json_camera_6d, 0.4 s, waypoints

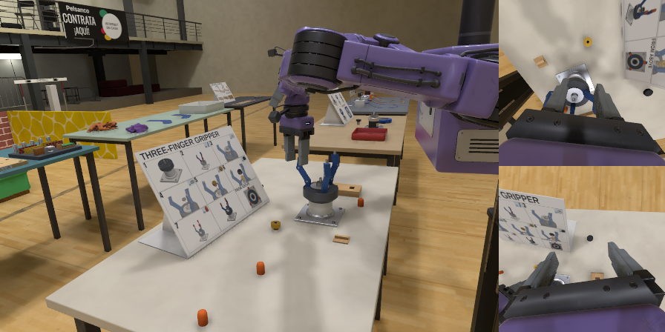R 92 -226 1161, -43 81 40, 22 -34 92, 94. L 135 -21 966, 5 96 28, -53 -22 82, 48. Base. Camera 1242, -5 -96 -28
{"right": {"position": [0.092, -0.226, 1.161], "rotation": [-0.877, -0.479, 0.030, 0.217, -0.340, 0.915], "gripper": 0.094}, "left": {"position": [0.135, -0.021, 0.966], "rotation": [-0.845, 0.190, -0.500, -0.533, -0.217, 0.818], "gripper": 0.048}, "base": [0.000, 0.000, 0.000]}

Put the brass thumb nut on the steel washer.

{"right": {"position": [0.092, -0.226, 1.162], "rotation": [-0.877, -0.479, 0.030, 0.217, -0.340, 0.915], "gripper": 0.094}, "left": {"position": [0.073, 0.079, 0.960], "rotation": [-0.615, 0.255, -0.746, -0.787, -0.137, 0.602], "gripper": 0.048}, "base": [0.000, 0.000, 0.000]}
